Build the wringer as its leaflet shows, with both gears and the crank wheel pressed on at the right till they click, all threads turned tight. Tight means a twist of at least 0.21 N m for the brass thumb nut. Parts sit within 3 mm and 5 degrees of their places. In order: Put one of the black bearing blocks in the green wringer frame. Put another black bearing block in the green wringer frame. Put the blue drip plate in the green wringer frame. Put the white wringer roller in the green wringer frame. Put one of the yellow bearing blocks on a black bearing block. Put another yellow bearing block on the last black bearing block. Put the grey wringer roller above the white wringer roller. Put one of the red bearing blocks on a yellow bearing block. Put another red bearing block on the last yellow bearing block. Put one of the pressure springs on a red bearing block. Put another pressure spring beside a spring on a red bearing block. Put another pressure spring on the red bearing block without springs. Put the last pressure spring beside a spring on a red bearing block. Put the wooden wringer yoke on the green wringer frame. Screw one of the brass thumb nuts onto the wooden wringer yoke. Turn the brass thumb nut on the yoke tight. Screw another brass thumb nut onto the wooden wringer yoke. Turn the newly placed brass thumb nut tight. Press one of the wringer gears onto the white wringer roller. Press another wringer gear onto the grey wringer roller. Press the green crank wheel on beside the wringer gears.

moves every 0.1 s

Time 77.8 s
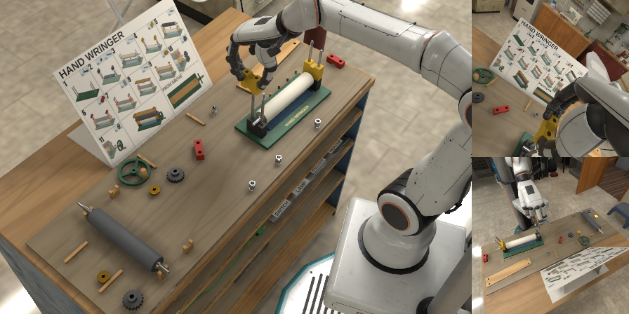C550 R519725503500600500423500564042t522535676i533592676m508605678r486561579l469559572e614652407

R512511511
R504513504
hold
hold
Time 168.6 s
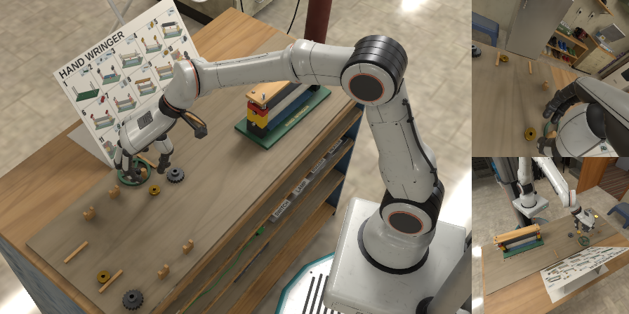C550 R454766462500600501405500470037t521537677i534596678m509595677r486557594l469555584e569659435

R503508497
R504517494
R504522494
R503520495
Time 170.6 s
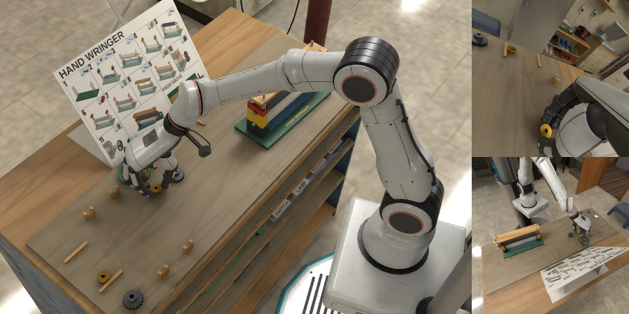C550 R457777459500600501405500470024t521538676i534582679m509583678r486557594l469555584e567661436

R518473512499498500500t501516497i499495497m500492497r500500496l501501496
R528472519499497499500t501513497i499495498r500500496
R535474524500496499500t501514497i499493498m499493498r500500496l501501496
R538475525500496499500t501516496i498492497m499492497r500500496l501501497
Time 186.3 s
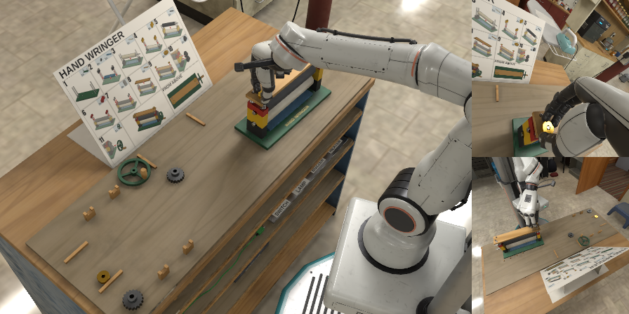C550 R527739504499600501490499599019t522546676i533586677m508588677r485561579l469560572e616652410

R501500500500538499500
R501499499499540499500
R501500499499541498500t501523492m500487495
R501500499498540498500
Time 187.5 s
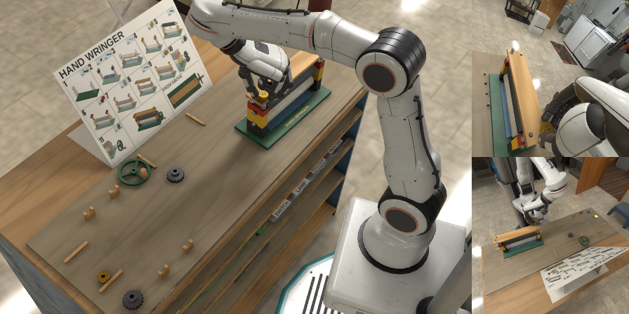C550 R527740505501600502600499504019t523546676i534586677m508587677r485561579l469560572e576657438

R501500497498497500500t500501500i500501500m499500500
R501499497499487500500t500499500m500501500
R501498497499477500500t500499500i500502500m500502500
R502497497499469501500t499498500i500501500m500502500
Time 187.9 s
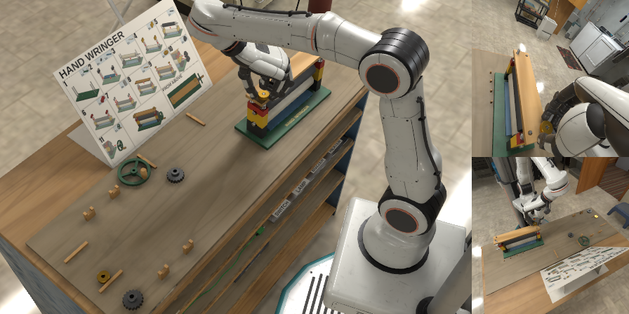C550 R527739505501600500598499520024t523544676i535589678m508589677r485561579l469560572e579656436

R502496499500463501500t499498500i500502500m500503500
R501496499501459500500
R501497499501457500500
R501498499500457501500
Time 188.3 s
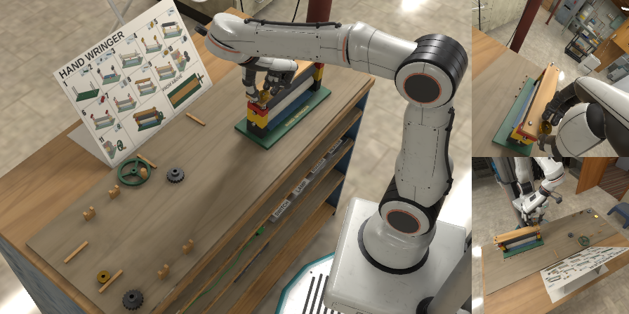C550 R527739505501600500570499571028t523542676i535591678m508592677r485561579l469560572e593651425

R501498499500457501500t500499500r501498503l500499502
R501498499501458501500t499498500i499501500m501501500r501497509l500497507
R501499499501458501500i499502500r501499507l500498505
R502499500501460502500r500499504l501498507
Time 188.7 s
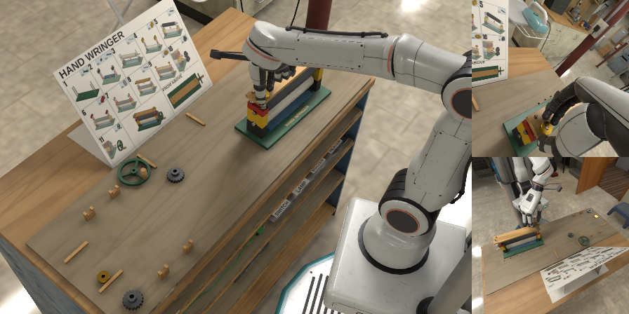C550 R527739504502600499514501599030t522540676i534592678m509592678r486558587l468557578e610651415

R501498500501464502500r499500503l501500504
R501498499501467502500m500501500
R501499499501471502500r500500503l501500502
R501499500501475502500r500500503l501500502
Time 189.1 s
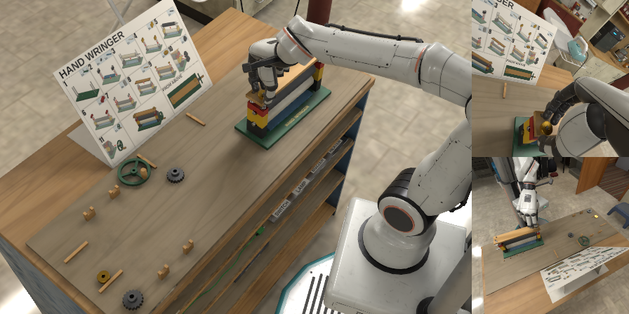C550 R527739504502600499465501594032t522540676i534593678m509593678r486558590l469557582e617652407

R501499500501477501500r500500503
R501498501501478501500r500500503l500499502
R500499501501479502500r500499502
R500499501500478502500
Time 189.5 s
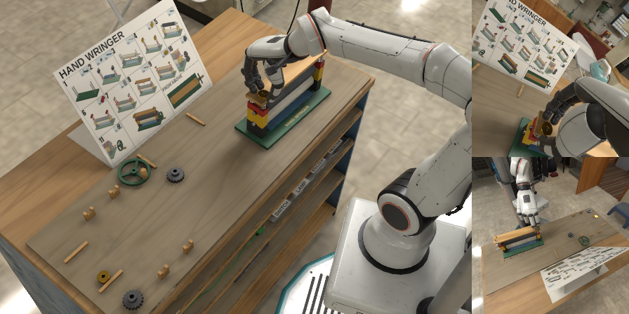C550 R527739504501600500436501577032t522540676i534593678m509593678r486557593l469556584e616652404

R501500500500478501500
R501499501501478501500l501500500
R501499501501478501500
R501500501500476501500
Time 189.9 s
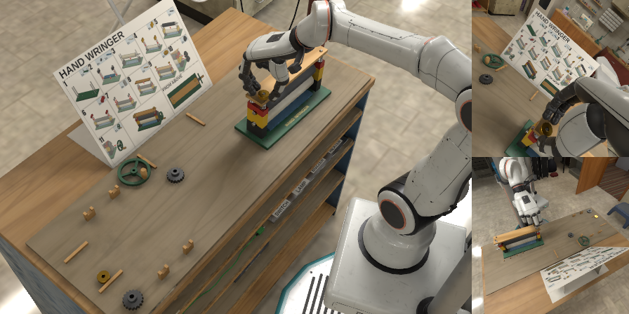C550 R527738504501600501414501551032t522540676i534593678m509593678r486557594l470556584e612652407

R500500501500475501500
R500501501500472501500
R500502501500469500500
R500503501499469500500t500504500i500497500m500496500
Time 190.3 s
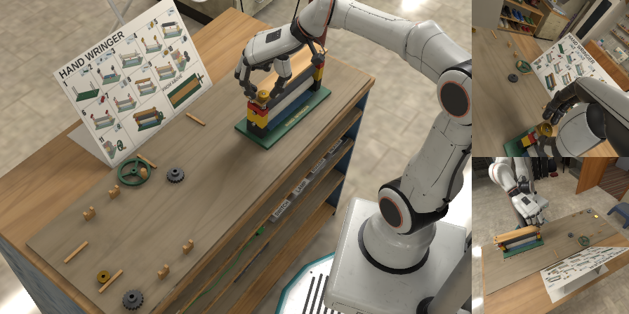C550 R527739504501600501401501510032t522540676i534593678m509593678r486557594l470556584e605650416

R501503500499470500500
R501502500499475500500t499500500i500497500m500496500
R500501501499483500500t499499500i500497501m500496501
R500501501500490500500i500497501m500496501
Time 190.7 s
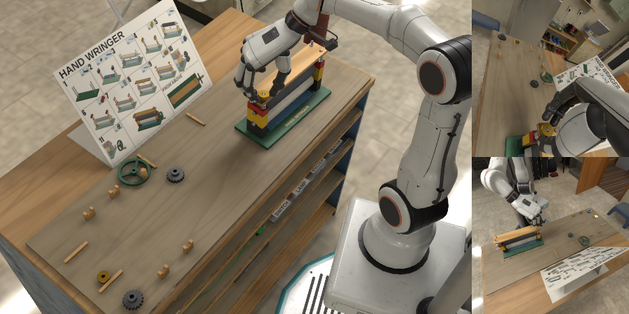C550 R527740504500600501403500475028t522540677i534590678m509589678r486557594l470556584e600651427

Rt500501500i500499500m499500500
Rt500512498i499496499m500496498r500500499l500500499
Rt501522494i499491497m500491496r500500496l500500496
Rt503531490i498487495m500486494l501500496
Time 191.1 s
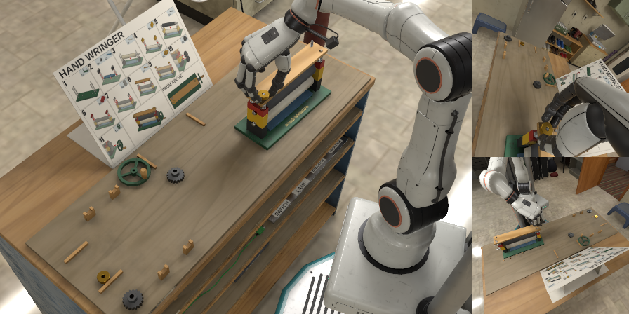C550 R527740505500600501405500470021t521543677i533585678m509586677r486557592l470556583e600651428

R499499499500503500500t503530490r500500496l501501496
R499499499500508500500t502528491i498490496m499488495r500500496l501501496
R500499499500515500500t502526491i498490497r500500496
R500499499500523500500t502525492i498491498m499489496r500501496l500501497
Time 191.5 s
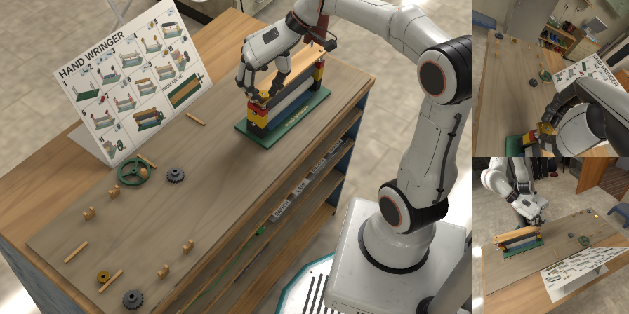C550 R528740505501600500402501482019t521544676i533585677m509585677r486557587l470557578e601651425

R500499499500528500500m499490496r500501496l500501497
R500499499501531501500t502523493i499491497r500501496l500501497
R500499499502532501500t502521494i499492497r500501496l500501497
R500499499502529500500t502520494i499493497m500491496l500501497
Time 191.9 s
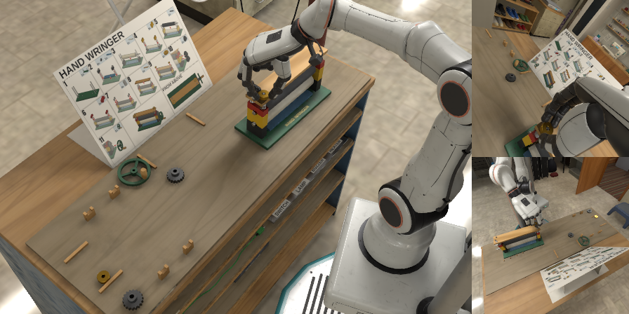C550 R527740505500600499404501527020t521544676i534585677m508585677r486558582l469558574e607651413

R500499499501526500500t502519495r499502498l500501498
R500500499501525500500t502518495m500492497l500501499
R500500498501524500500t502519495i499493498r499502499
R500499498501521500500m500491496r500502499
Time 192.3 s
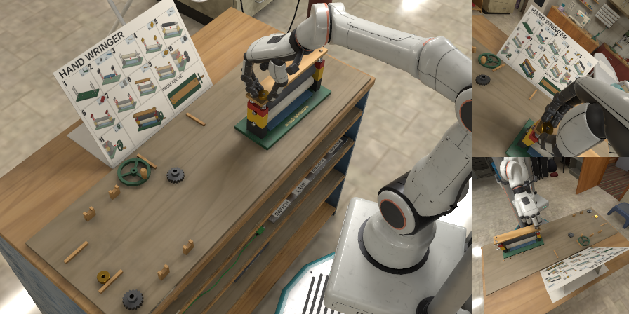C550 R527740505500600499421501561020t521544676i534585677m509586678r486560580l469559572e613652406

R500499499501520500500
R500500499501521499500
R500500498501522499500t503517495
R500500498501521500500
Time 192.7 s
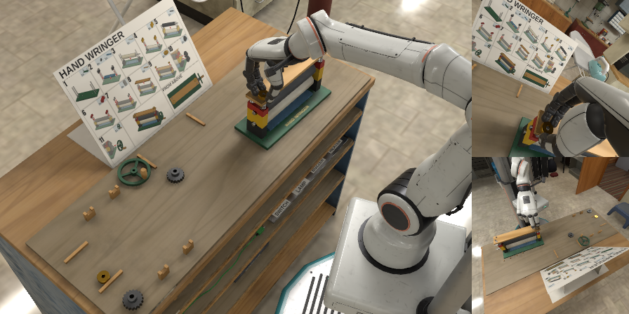C550 R528740505500600500445500583020t521545676i534586677m509587678r486561579l469560572e617653405

R500500499500521500500
R500500499500523499500
R500500498500527499500
R500500498500531499500
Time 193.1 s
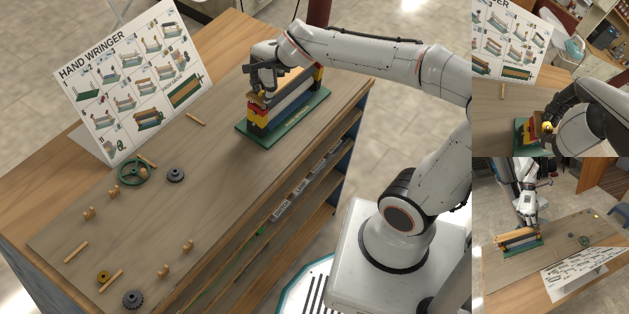C550 R528740505500600500472500596020t522545676i534586678m509587677r486561579l469560572e617652408

R500500499500534499500
R500500499500537499500
R499500499500540499500
R499500499499541498500
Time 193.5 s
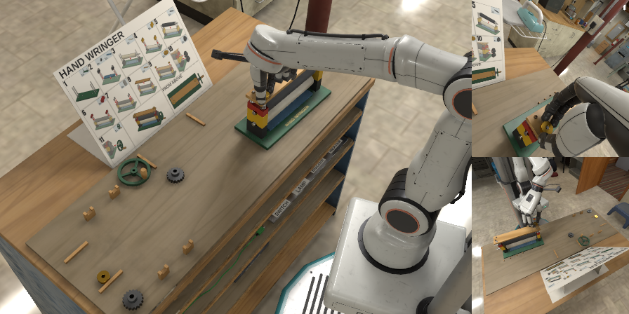C550 R527740505499600501526499597020t523545676i534586678m509587677r486561579l469560572e607650417

R500500499499541498500
R500500499499540499500
R500500499499541499500
R500500499499541499500
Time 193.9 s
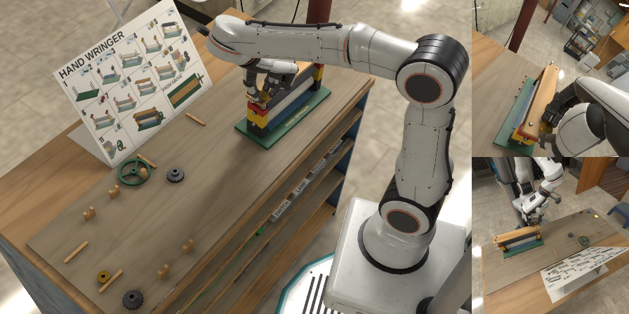C550 R527740505500600501582500557020t523545676i534586678m509586677r486561579l469560572e589652428

R500500499499538499500
R500500498499532500500
R500500498499526500500
R500499499498518500500
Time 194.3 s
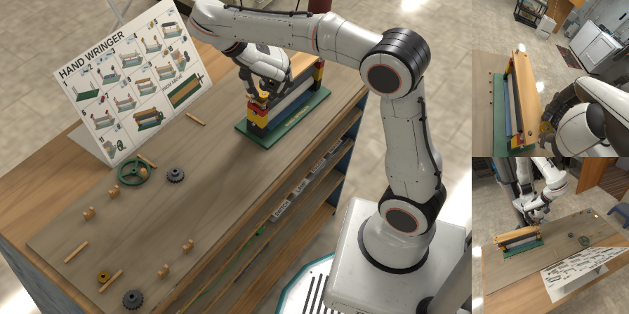C550 R527740505500600501600499510020t523545676i534587678m509586677r486561579l469560572e577656437

Rt500508498i499495499m499495498
R501499498499497500500t499500500i500499500m500500501
R501499498500487500500t500499500i500501500m500501500
R501498498500477501500t500499500i500502500m500502500
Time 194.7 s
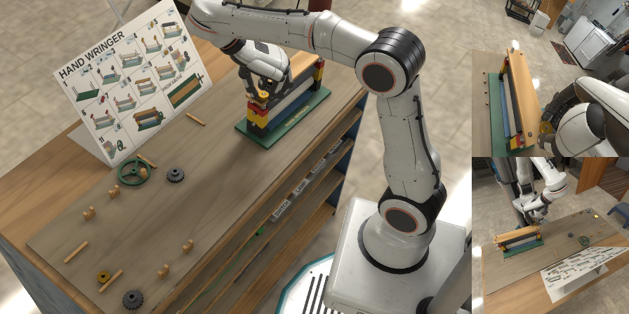C550 R527740505501600500600499507022t524544677i534588678m509587678r486561579l469560572e577657437

R501497499500469501500t500498499i500502499m500502499
R501496499500463500500t500497500i500502500m500503500
R501496500501459500500t499497500i500502500m501504500
R501497500501458501500i500502500
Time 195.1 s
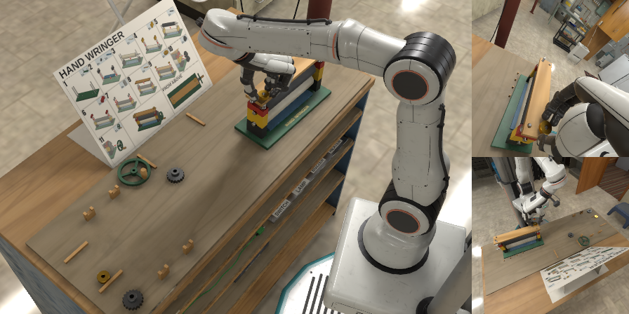C550 R527739504501600499585500553028t523541676i535591678m509590677r486561579l469560572e589652428

R501498499501457501500m500502500r500499502l501498503
R501498499501458501500t499500500i499501500r500499505l501497504
R501498499501458501500t499500500m499501500r500495507l501497508
R501498500501458501500r500498509l500499505
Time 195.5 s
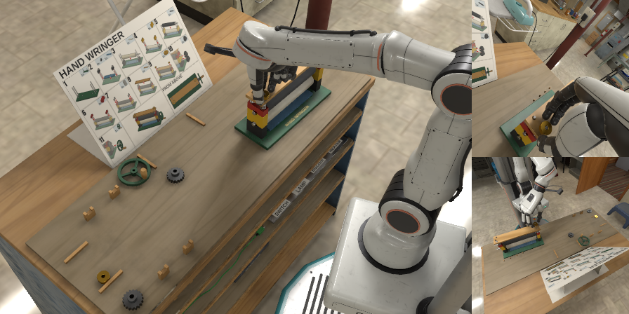C550 R527739504501600499537500593031t522540676i534593678m509592678r486559583l469557576e606650417

R501499500501460501500r500500506l500499504
R501499499501464502500t499500500r500501505l500500502
R501499499501467502500l501500502
R501498500501472502500r500500503l501500502
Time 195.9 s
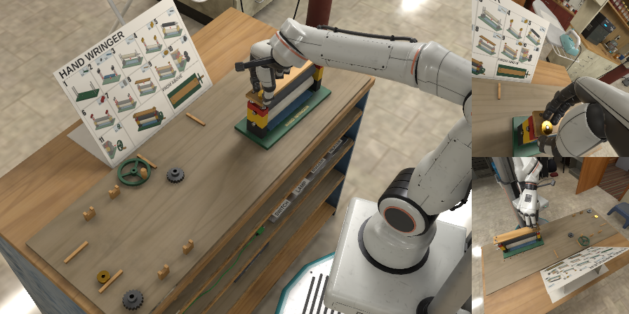C550 R527739504502600500473501596032t521540676i534593678m509593678r486558592l469556581e616652408

R500498501501476502500r500499502l501500502
R500499501501477502500l500500502
R501499500500478501500l500500502
R501499500500479501500
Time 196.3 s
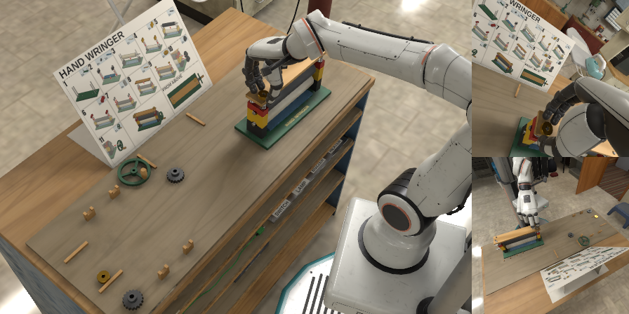C550 R527739504502600500441501581032t521540676i534593678m509593678r486557594l469556584e617652405

R501499501501479501500
R501499501501479501500
R500499501500479501500
R500500501500477501500
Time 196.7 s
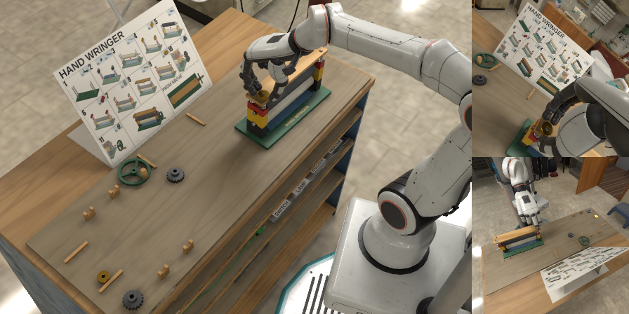C550 R527739504501600501418501558032t521540676i534593678m509593678r486557594l469556584e613652406

R500500501500476501500
R500500501499475501500
R500501501499473501500
R500502501499469500500
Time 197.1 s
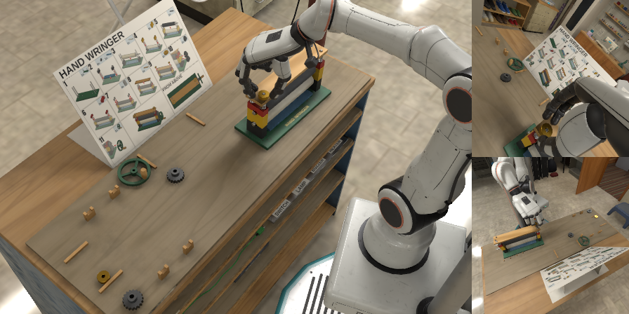C550 R527739504501600501403500523032t521540676i534593678m509593678r486557594l469556584e607651413

R501503500499468500500t500505500i500495500m500496500
R501503501499470500500
R500502501499475500500t500499500i500495500m500496500
R500501501499483500500t500499500i500496500m500495500
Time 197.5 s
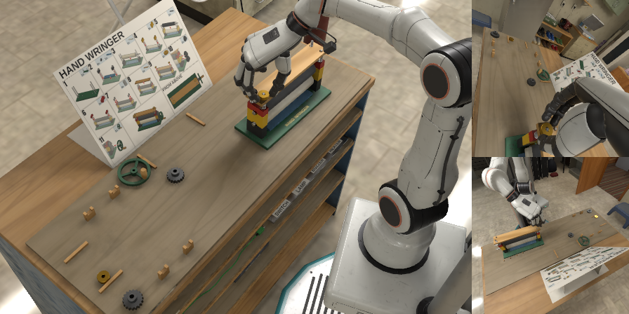C550 R527740505500600501402501482026t522542677i534589678m509590678r486557594l469556584e601651425

R500501500499491500500t500509498i500496499m500497499r500500499l501500499
Rt501523494i499492497m500493497r500500496l501500497
R500500500500499500500t502529491i498490496m499491495l501501496
Rt502529490i498489496m499490495r500500496
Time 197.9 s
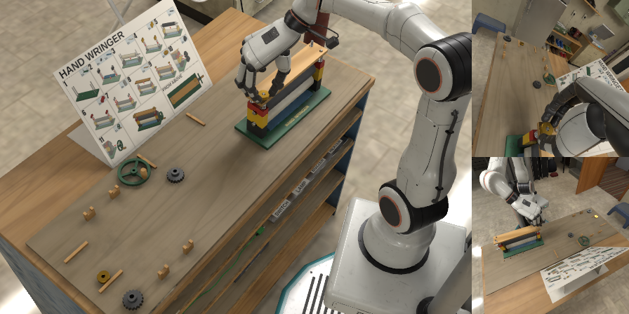C550 R528740505500600500405500470021t522543676i534585677m509586677r486557591l470556582e600651428

Rt502529490i498489496r500500496l501501496
R499499499500503500500r500500496
R499499499500508500500t501528491r500501496l500501497
R499499499500515500500t501527491r499501496l500501497
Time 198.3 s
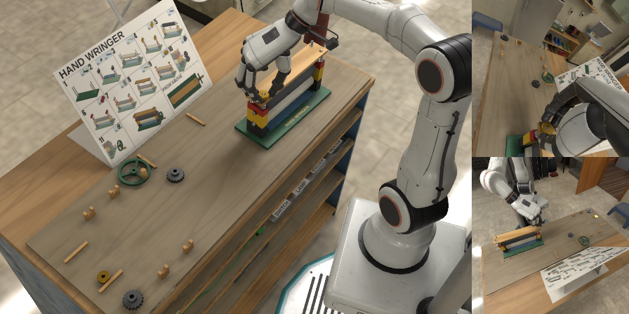C550 R528740505500600500403500475020t522544676i534585677m508586676r487557586l470557578e600651427

R499499499500523500500
R499499500501528500500t502526491m500491496r499501496l500501497
R499499500501531500500
R500499500502532500500t503525492i498491497l500501497
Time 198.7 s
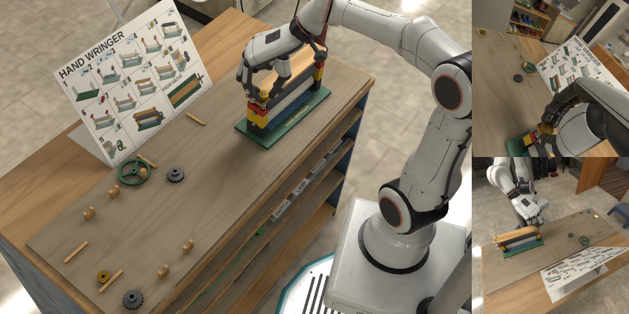C550 R528740505501600499401501515020t521544676i534584677m508586676r486558582l469559574e605650416

R500499499502529501500r500502498
R500499499502526501500t504524492
R500499500501525500500r500502499
R500499500501523499500
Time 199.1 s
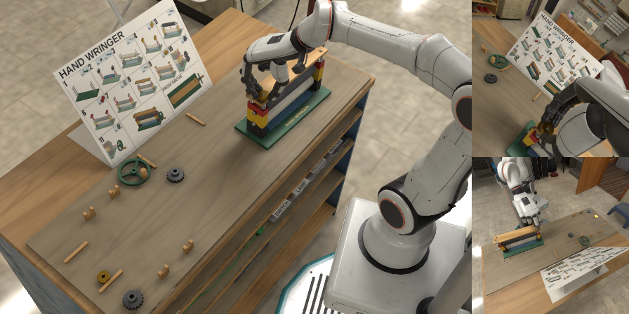C550 R527740504500600499416501554020t520545676i534585677m508587676r486560580l469559572e612652407

R500500499501522500500
R500499499502521500500
R500499499501520499500t504525492i498489496r499501499
R500499499501521499500
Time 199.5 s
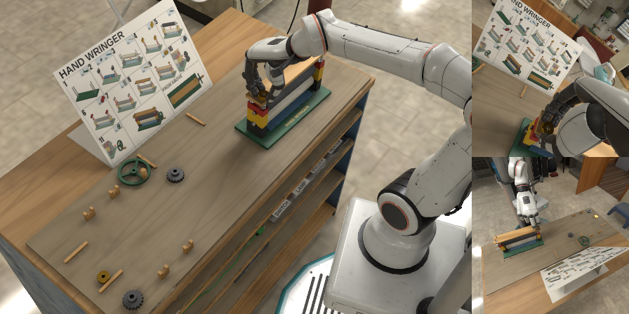C550 R527740504500600500434500576020t521545676i534585677m508587677r486560580l469559572e616652404

R500499499501522500500
R500500499501522500500
R500500500500522499500
R500500500500526499500
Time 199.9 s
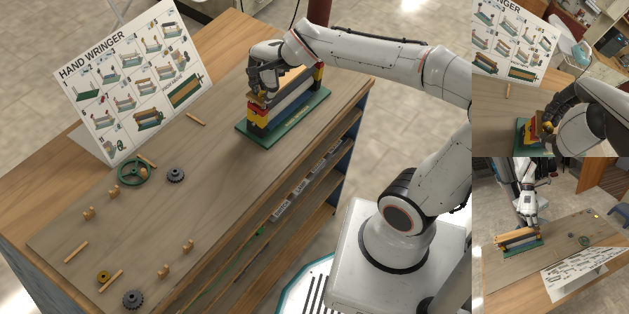C550 R527740504500600500467500594019t521546676i534586677m508588677r485561579l469560572e617652407

R501499500500530499500
R501499499500535499500
R500500499500538499500
R500500500500539498500i497486495m500488495
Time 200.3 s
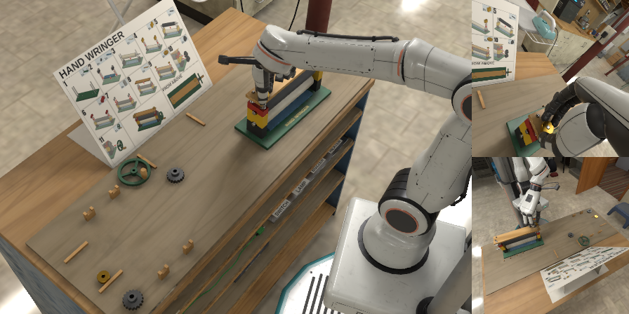C550 R527740504499600501519499598019t522547676i534587677m508588677r485561579l469560572e610651415

R501499500499540498500
R501499499499540499500
R501500499499540499500
R501500499498540499500
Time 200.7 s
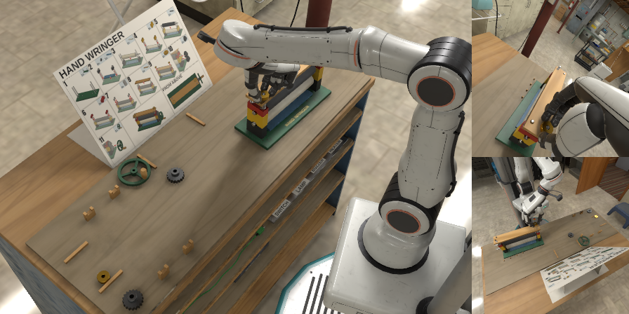C550 R527740505499600502567499574019t523546676i534586677m509587677r485561579l469560572e593651425

R501499499498540499500
R501499498498538499500
R501500498499532499500
R501500498499525500500
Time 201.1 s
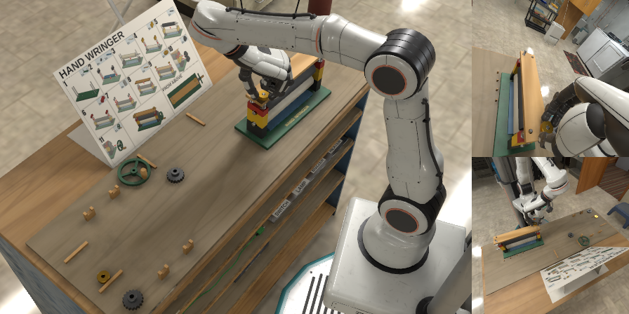C550 R527740505500600501598499518019t523546676i534586677m509587677r485561579l469560572e579656436

R501499498499517500500
Rt501512497i498493498m500495498
R501499497499497500500t500501500i500500501m500499500
R502499497499487500500t500499500i500501500m500501500
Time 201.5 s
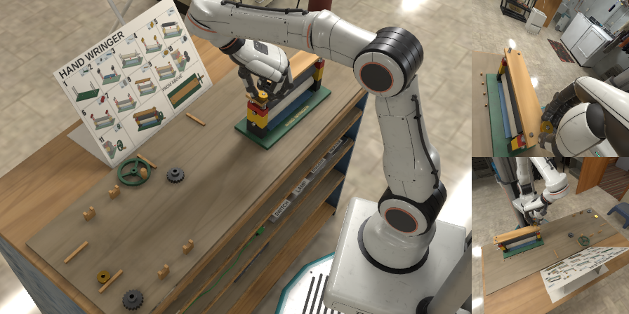C550 R527740505501600501600499505021t523545676i534587678m509588677r485561579l469560572e576657438

R502498498499477500500t500499500i500501500m500502500
R501497498499469500500t499499499i500502499
R501496498500462501500t499498500m500503500
R502496499500459501500i500501500m500501500
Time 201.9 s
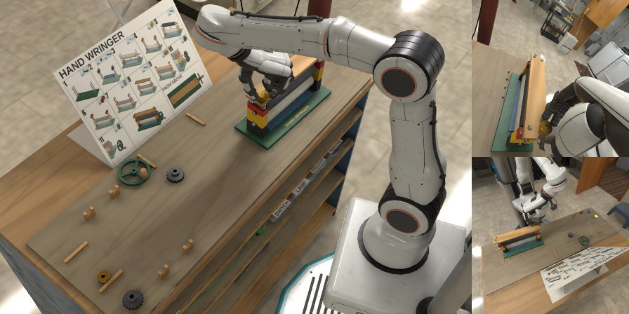C550 R527739505501600500592499539025t523543676i535590678m509590677r485561579l469560572e585653431

R502497499501458501500t500499500i500501500
R501498499501458501500r501500500l499500500
R501499499501458500500t499499500i499501500m500501500r501500504l500498504
R501499500501458501500i499501500m500502501r501498505l500498504
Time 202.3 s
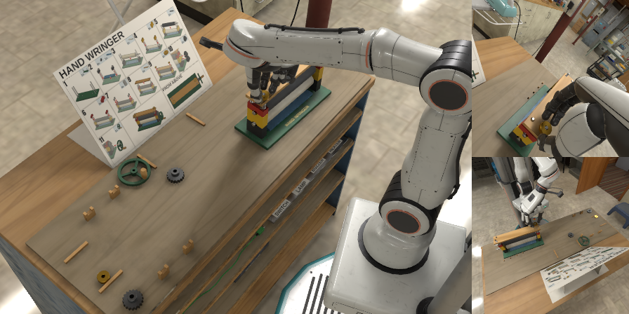C550 R527739505501600499552500586027t523542676i535591678m509591677r486560579l468559572e602650420

R501499499501457501500t499498500i499501500r500497510l501497508
R501498499501460501500i500501500l501499505
R501499499501463502500t499499500r499500505l501500504
R501499499501466502500i500501500m500501500r500500503l501500502
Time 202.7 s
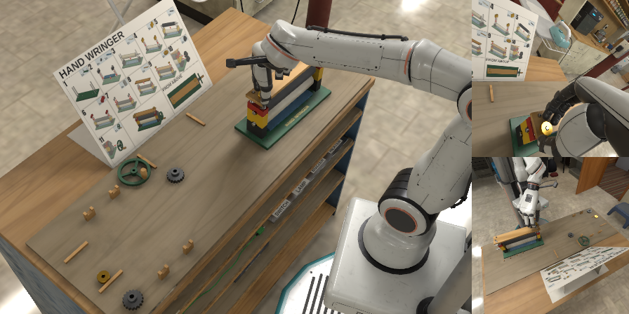C550 R527739505502600499493501600031t522540676i534592678m509592678r486557589l469556580e615652410

R501499499501471501500r500500503l501500502
R501499500501475501500l500500502
R501499500501477502500r500500502l500500502
R501499500501478502500
